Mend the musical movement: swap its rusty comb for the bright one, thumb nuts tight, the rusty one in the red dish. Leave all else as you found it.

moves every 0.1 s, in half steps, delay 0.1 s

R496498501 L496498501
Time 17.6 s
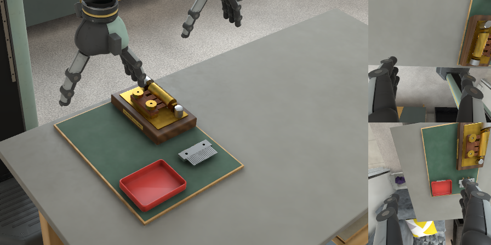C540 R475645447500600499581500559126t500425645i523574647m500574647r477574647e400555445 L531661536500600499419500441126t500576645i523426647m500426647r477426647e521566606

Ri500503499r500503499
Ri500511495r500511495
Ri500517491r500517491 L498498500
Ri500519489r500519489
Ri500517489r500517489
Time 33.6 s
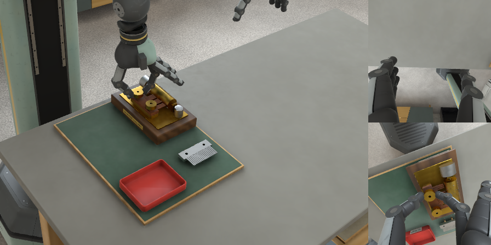C540 R490686497508600504586491551019t500481644i523599633m500518646r477599633e430586452 L565661561500600499419500441126t500576645i523426647m500426647r477426647e555566631

R498496500499384502500i500494505r500494505
R498496500500384500500i500494505m500486495r500494505e520470522
R499496502498382499500i500494504r500494504
R499496502494382500500
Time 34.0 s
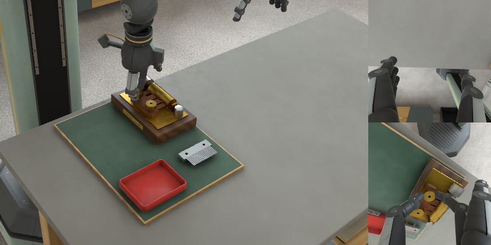C540 R490686497501600507516493599019t500481645i523592638m500517646r477592638e433580455 L565661561500600499419500441126t500576645i523426647m500426647r477426647e555566631

R497496503493382498500e524462531
R497496503493382496500
R496496501495384495500
R496496501500382498500
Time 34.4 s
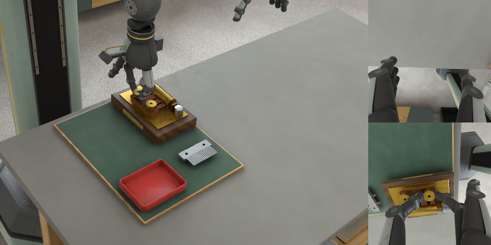C540 R490686497499600500434499575019t500480645i523585643m500517646r477585643e438572462 L565661561500600499419500441126t500576645i523426647m500426647r477426647e555566631

R498496500502382500500e510470522
R498496500501382498500
R498496500501384498500
R498496500500382498500e509470529
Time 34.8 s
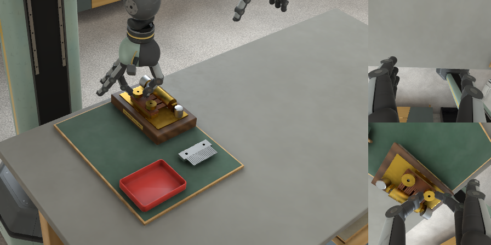C540 R490686497499600500400499496019t500480645i523585643m500516646r477585643e440566466 L565661561500600499419500441126t500576645i523426647m500426647r477426647e555565631

R499496502500382498500
R499496502502382500500
R498496500502384500500e510474531
R498496500502384500500
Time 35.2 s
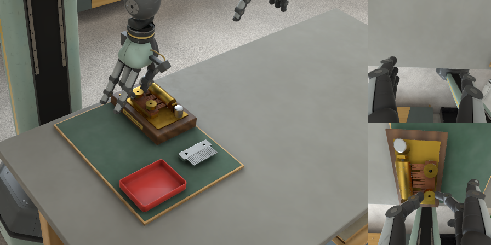C540 R490686497499600499439499421019t500480645i523585643m500517646r477585643e442560472 L565661561500600499419500441126t500576645i523426647m500426647r477426647e555566631

R497496503500382498500e503498503
R497496503498384499500e499510490
R497498503495382497500
R497498503491392496500
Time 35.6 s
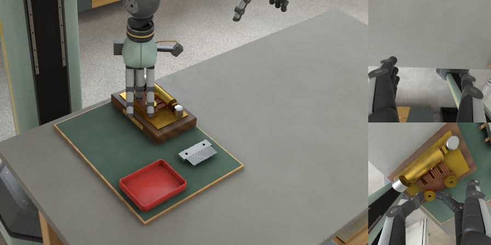C540 R490686497500600498522497402019t500481645i523585643m500517646r477585643e443558474 L565661561500600499419500441126t500576645i523426647m500426647r477426647e555565631

R497496503493430496500
hold
R498498500500496500500
hold
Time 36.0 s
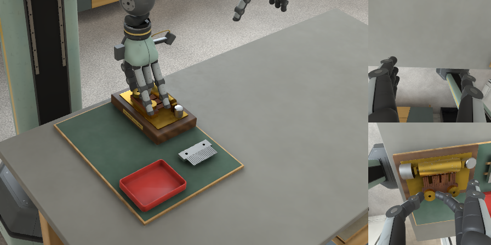C540 R490686497504600494560493420019t500481645i523585643m500518647r477585643e444555478 L565661561500600499419500441126t500576645i523426647m500426647r477426647e555565631

R498496500500502500500t500507497i500503498m500490496r500503498
R498498500500506500500t500502499i500501499m500496499r500501499
R498498500502512500500t500499500i500501500m500501500r500501500
R498498500502518500500
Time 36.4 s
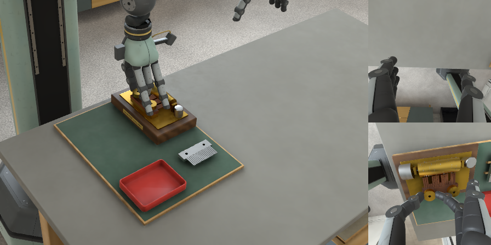C540 R490686497504600494558493419020t500481645i523583644m500518647r477583644e444555478 L565661561500600499419500441126t500576645i523426647m500426647r477426647e555565631

R498498500502528501500t500499500i500502499m500501500r500502499
R498498499507562502500t500499500m500501500
R498498499509598504500t500496500i500503498m500503500r500503498
R496500499507612502500t500495500i500507495m500505500r500507495
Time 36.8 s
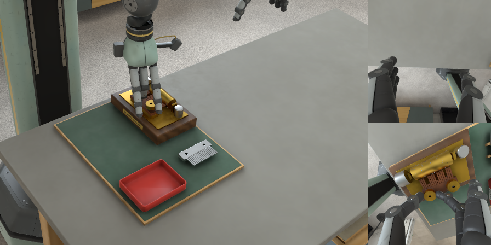C540 R490685497501600498525497403023t500479645i523585642m500520647r477585642e443557475 L565661561500600499419500441126t500576645i523426647m500426647r477426647e555565631

R496500499502616501500t500495500e494528475
R498498500498616500500t500497500i500512491m500502500r500512491
R499498502498618500500i500510492r500510492
R496500501498618500500
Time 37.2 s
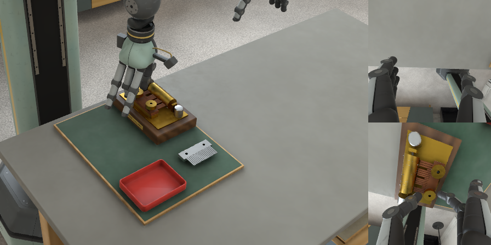C540 R490685497500600499442499418032t500475645i523590639m500524647r477590639e440563469 L565661561500600499419500441126t500576645i523426647m500426647r477426647e555566631

R496500499498618500500i500512490r500512490
R498498500498618500500e495528481
R498498500500616500500
R496500501500616500500r500505495
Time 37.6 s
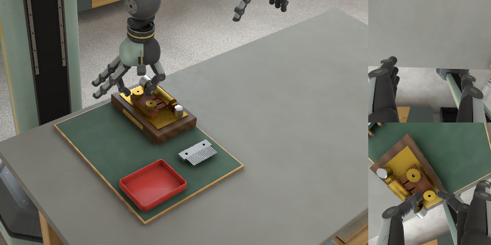C540 R490685497499600500400499494032t500474645i523598633m500524647r477598633e439570463 L565661561500600499419500441126t500576645i523426647m500426647r477426647e555566631

R496500501498616500500i500503498r500504496e497526486
R498498500498616500500i500503497r500503498
R498498500500618502500r500502498
R498500499505616503500r500504496
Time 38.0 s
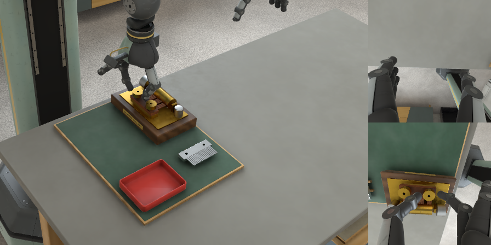C540 R490685497500600500431499573032t500474645i523601630m500524647r477600631e437576459 L565661561500600499419500441126t500576645i523426647m500426647r477426647e555566631

R498500499509618504500i500501499r500502498e482532478
R498498499507616502500
R496498501504616501500
R494500501502618500500
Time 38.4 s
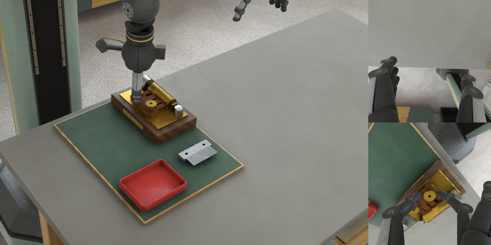C540 R490685497501600506512494599032t500474645i523603629m500524647r477603629e433583455 L565661561500600499419500441126t500576645i523426647m500426647r477426647e555565631

R496500501502618500500e484526486
R498500500501616498500
R496500501501616498500
R497498503501616498500e499524496
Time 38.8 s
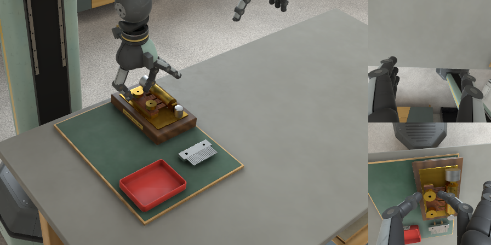C540 R490686497507600504584491553032t500474645i523603629m500524647r477603629e429590451 L565661561500600499419500441126t500576645i523426647m500426647r477426647e555566631

R497498503500616498500
R497500503498616499500e519500510
R499500502498608499500e525480516
R498498500500570500500
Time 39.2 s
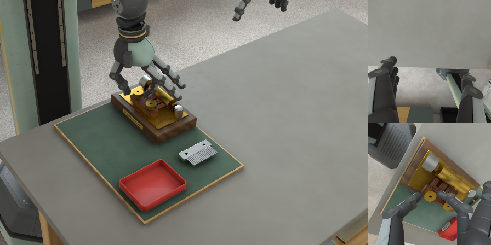C540 R489686497510599497595490471032t500474645i523603629m500524647r477603629e431593451 L565661561500600499419500441126t500576645i523426647m500426647r477426647e555565631

R496498501500528500500
hold
hold
R498498500500494500500t500501500m500498500e503488503
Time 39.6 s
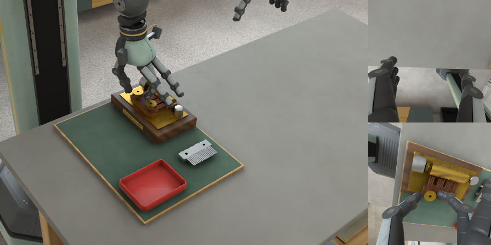C540 R489686497509599495587489451032t500474645i523603629m500524647r477603629e433591453 L565661561500600499419500441126t500576645i523426647m500426647r477426647e555566631

R498498500500488500500t500505500m500494500e501478504
R498498500500482500500e499474502
R498500500502472500500t500505500m500494500
R498498499502438500500t500505500e489484497
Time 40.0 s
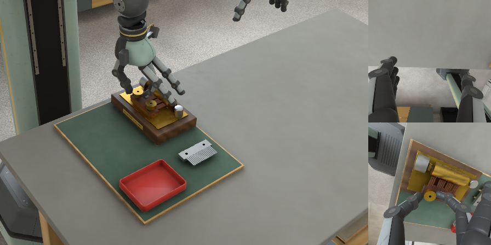C540 R490686497509599495591490461024t500478645i523603629m500520647r477603629e433587454 L565661561500600499419500441126t500576645i523426647m500426647r477426647e555566631

R496498499502402500500t500502499i500499501m500495498r500499501
R496498499500386500500t500504498i500496504m500490496r500496504
R498498500500382502500t500508497i500494505m500484494r500494505e499480504
R498496500499384502500i500494505m500484494r500494505
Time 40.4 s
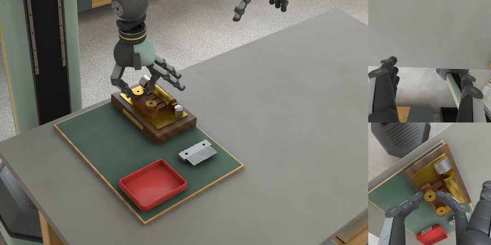C540 R490686497509600503595490531020t500480644i523601631m500518647r477601631e430584453 L565661561500600499419500441126t500576645i523426647m500426647r477426647e555566631

R498496500499384502500i500494505m500484494r500494505
R498496500499382502500t500508497i500494505r500494505
R498496500500382500500i500493505r500493505
R496496501498384499500
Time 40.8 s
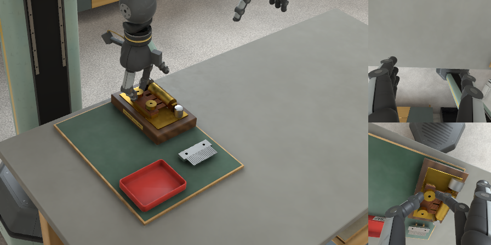C540 R490686497502600507536493593019t500480644i523594636m500517647r477594637e432579455 L565661561500600499419500441126t500576645i523426647m500426647r477426647e555566631

R496496501493384498500
R497496503491384498500i500496503r500496503e527464532
R497496503493384496500i500495503r500495503
R496496501497382497500e516466529
